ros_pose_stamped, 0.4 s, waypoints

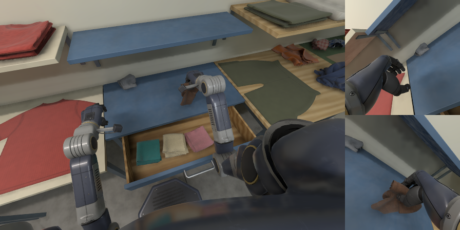R 556 -263 952, 33 -2 -95, 94 -7 33, 10, tips 16 34 124, 22 59 127, 5 58 127, -12 55 121, -27 49 109. L 511 177 932, 47 0 -89, -89 1 -47, 41, tips 15 -19 125, 21 -74 125, 4 -75 125, -12 -75 122, -28 -77 110. Base. Head -18 56. Camera 100 -22 1431, 53 -17 -83, -31 -95 0
right_pose: {position: {x: 0.5560, y: -0.2633, z: 0.9517}, orientation: {x: 0.724, y: 0.670, z: 0.113, w: 0.121}}
right_gripper: {position: 0.0099}
right_thumb: {thumb_x: 0.0163, thumb_y: 0.0337, thumb_z: 0.1244}
right_index: {index_x: 0.0215, index_y: 0.0593, index_z: 0.1275}
right_middle: {middle_x: 0.0049, middle_y: 0.0579, middle_z: 0.1266}
right_ring: {ring_x: -0.0125, ring_y: 0.0549, ring_z: 0.1209}
right_little: {little_x: -0.0274, little_y: 0.0493, little_z: 0.1094}
left_pose: {position: {x: 0.5114, y: 0.1773, z: 0.9321}, orientation: {x: -0.683, y: 0.690, z: -0.169, w: 0.170}}
left_gripper: {position: 0.0407}
left_thumb: {thumb_x: 0.0147, thumb_y: -0.0189, thumb_z: 0.1245}
left_index: {index_x: 0.0212, index_y: -0.0743, index_z: 0.1255}
left_middle: {middle_x: 0.0040, middle_y: -0.0748, middle_z: 0.1255}
left_ring: {ring_x: -0.0122, ring_y: -0.0747, ring_z: 0.1219}
left_little: {little_x: -0.0277, little_y: -0.0770, little_z: 0.1095}
base: {forward: 0.0000, left: 0.0000, turn_left: 0.000}
head: {pan: -0.315, tilt: 0.976}

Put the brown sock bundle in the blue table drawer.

right_pose: {position: {x: 0.4587, y: -0.3835, z: 0.9452}, orientation: {x: 0.723, y: 0.667, z: 0.123, w: 0.136}}
right_gripper: {position: 0.0000}
right_thumb: {thumb_x: 0.0200, thumb_y: 0.0730, thumb_z: 0.1048}
right_index: {index_x: 0.0192, index_y: 0.0310, index_z: 0.1150}
right_middle: {middle_x: 0.0047, middle_y: 0.0440, middle_z: 0.1202}
right_ring: {ring_x: -0.0118, ring_y: 0.0521, ring_z: 0.1195}
right_little: {little_x: -0.0274, little_y: 0.0491, little_z: 0.1093}
left_pose: {position: {x: 0.5113, y: 0.1773, z: 0.9321}, orientation: {x: -0.683, y: 0.690, z: -0.169, w: 0.170}}
left_gripper: {position: 0.0409}
left_thumb: {thumb_x: 0.0148, thumb_y: -0.0182, thumb_z: 0.1246}
left_index: {index_x: 0.0211, index_y: -0.0742, index_z: 0.1255}
left_middle: {middle_x: 0.0039, middle_y: -0.0747, middle_z: 0.1255}
left_ring: {ring_x: -0.0122, ring_y: -0.0749, ring_z: 0.1220}
left_little: {little_x: -0.0277, little_y: -0.0771, little_z: 0.1095}
base: {forward: 0.0000, left: -0.0001, turn_left: 0.000}
head: {pan: -0.312, tilt: 0.975}
